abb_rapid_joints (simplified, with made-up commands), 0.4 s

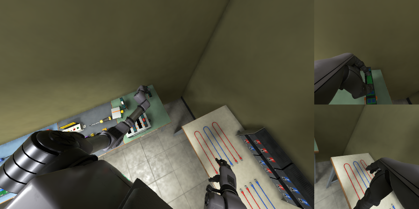R joints -38 22 142 6 -65 18, 283 -312 1120, 0 0 -100, 100 0 0, 96, tips 15 -12 123, 26 105 124, 5 106 125, -16 106 122, -40 102 103. L joints 5 5 69 -30 -40 103, 539 368 963, 50 -23 -84, -31 -95 8, 9, tips 14 -29 123, 22 -62 125, 5 -43 69, -11 -41 61, -27 -38 56. Torso joints 721. Base. Camera 206 32 1809, 30 21 -93, 57 -82 0
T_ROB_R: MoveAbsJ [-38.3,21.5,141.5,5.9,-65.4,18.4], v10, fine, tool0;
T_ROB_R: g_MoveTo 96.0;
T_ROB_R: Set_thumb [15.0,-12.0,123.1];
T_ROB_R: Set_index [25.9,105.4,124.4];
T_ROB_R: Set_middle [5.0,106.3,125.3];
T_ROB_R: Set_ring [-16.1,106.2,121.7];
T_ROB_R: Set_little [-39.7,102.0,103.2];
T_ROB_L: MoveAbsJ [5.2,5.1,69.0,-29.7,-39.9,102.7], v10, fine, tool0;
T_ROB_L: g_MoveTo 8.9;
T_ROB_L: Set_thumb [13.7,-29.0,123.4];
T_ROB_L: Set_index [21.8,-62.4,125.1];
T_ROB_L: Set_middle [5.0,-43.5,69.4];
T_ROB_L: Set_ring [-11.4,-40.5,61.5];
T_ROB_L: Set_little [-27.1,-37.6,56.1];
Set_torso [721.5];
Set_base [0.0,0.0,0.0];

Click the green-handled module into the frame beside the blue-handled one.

T_ROB_L: MoveAbsJ [8.7,3.1,76.2,-28.7,-58.4,90.0], v150, fine, tool0;
T_ROB_L: g_MoveTo 0.0;
T_ROB_L: Set_thumb [15.9,-38.5,120.9];
T_ROB_L: Set_index [21.0,-52.7,122.1];
T_ROB_L: Set_middle [5.0,-43.5,65.0];
T_ROB_L: Set_ring [-11.5,-41.6,57.2];
T_ROB_L: Set_little [-27.1,-38.1,53.2];
Set_base [0.2,0.0,0.0];
